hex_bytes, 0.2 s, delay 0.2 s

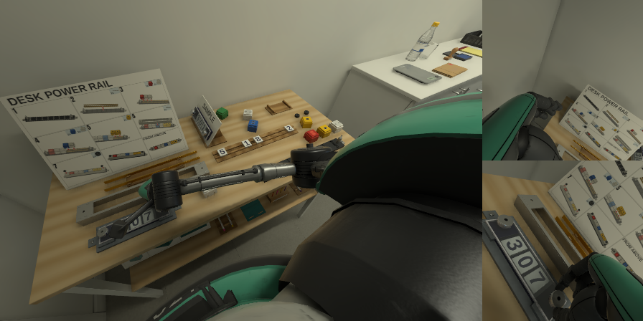R -229 497 223, -1 100 0, -79 -1 61, 8, tips 9 30 125, 20 62 126, 6 45 69, -10 41 62, -21 41 55. L -477 52 36, 42 57 70, 91 -25 -34, 96, tips 15 12 123, 21 -106 124, 4 -106 125, -13 -107 122, -28 -104 102. Base. Head -34 49. Camera 537, 2 78 63, 100 -2 0

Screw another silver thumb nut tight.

800800800800800800E2E7D37308317E58C3833800800800800800800800800800800800800800800800000800800800800800800800800800800800800800800800800800800800800
